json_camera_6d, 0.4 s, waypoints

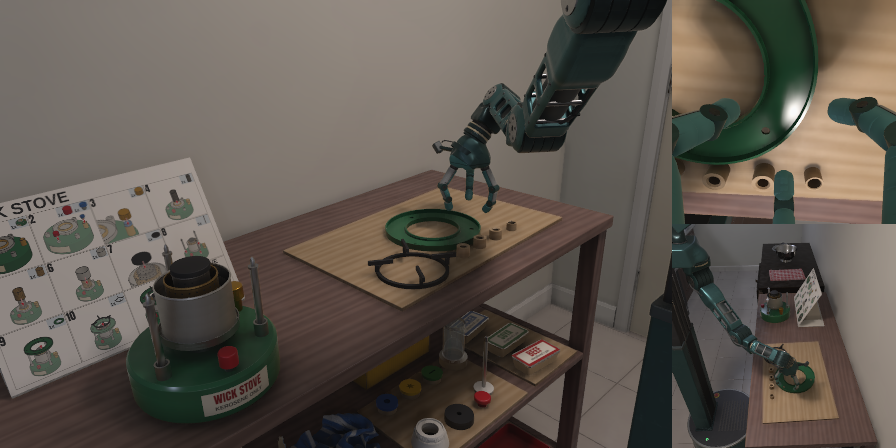R 315 -53 1342, 5 92 40, 96 -15 23, 79, tips 0 -48 153, 42 24 153, -41 24 153. Base. Camera 557, -6 -92 -39
{"arm": {"position": [0.315, -0.053, 1.342], "rotation": [-0.266, -0.373, 0.889, 0.963, -0.149, 0.225], "gripper": 0.079, "thumb": [0.000, -0.048, 0.153], "index": [0.042, 0.024, 0.153], "middle": [-0.041, 0.024, 0.153]}, "base": [0.000, 0.000, 0.000]}

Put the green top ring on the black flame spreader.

{"arm": {"position": [0.323, -0.010, 1.360], "rotation": [-0.265, -0.359, 0.895, 0.962, -0.160, 0.220], "gripper": 0.080, "thumb": [0.000, -0.048, 0.153], "index": [0.042, 0.024, 0.153], "middle": [-0.042, 0.024, 0.153]}, "base": [0.000, 0.000, 0.000]}
